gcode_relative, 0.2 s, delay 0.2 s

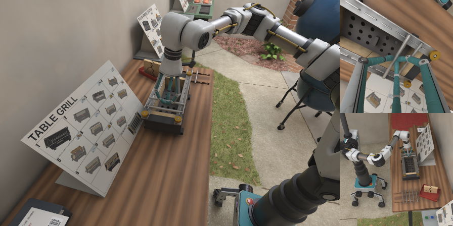R 631 -67 997, 9 2 -100, -13 99 1, 5, tips 0 -14 199, 5 4 199, -5 4 200. Base. Camera 447 443 1462, 22 -68 -70, -94 -34 3

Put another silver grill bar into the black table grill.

G91 G1 X0.5 Y0.0 Z-2.4 A0.0 B1.3 C0.0 S0.0
